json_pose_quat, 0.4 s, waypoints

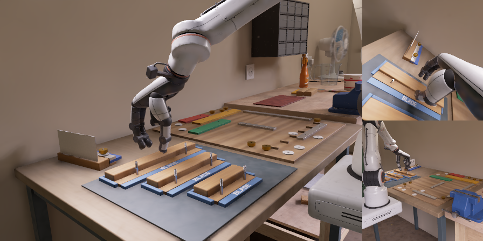R 556 340 65, -1 -1 -100, 100 0 -1, 47, tips 21 32 176, 34 100 178, 9 100 178, -14 57 92, -30 55 83. Camera -38 858 317, 67 -71 -24, -73 -68 -4
{"arm": {"position": [0.556, 0.340, 0.065], "rotation": [0.000, 0.707, 0.707, -0.009], "gripper": 0.047, "thumb": [0.021, 0.032, 0.176], "index": [0.034, 0.100, 0.178], "middle": [0.009, 0.100, 0.178], "ring": [-0.014, 0.057, 0.092], "little": [-0.030, 0.055, 0.083]}}

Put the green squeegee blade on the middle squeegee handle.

{"arm": {"position": [0.556, 0.340, 0.101], "rotation": [0.000, 0.707, 0.707, -0.011], "middle": [0.009, 0.101, 0.178], "ring": [-0.014, 0.057, 0.094], "little": [-0.031, 0.056, 0.084]}}
